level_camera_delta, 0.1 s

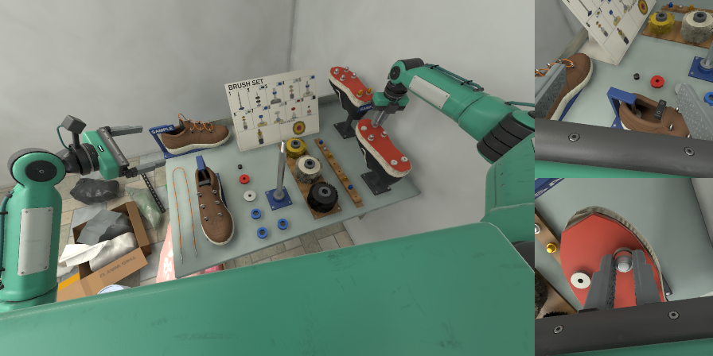R 442 570 649, 0 100 1, 100 0 -1, 17. L -316 412 375, 60 44 67, 61 29 -74, 110. Base. Camera 765, 0 83 55, 100 0 0

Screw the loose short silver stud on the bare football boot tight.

R500499499501537500483 L500500500500500500500 B500500500
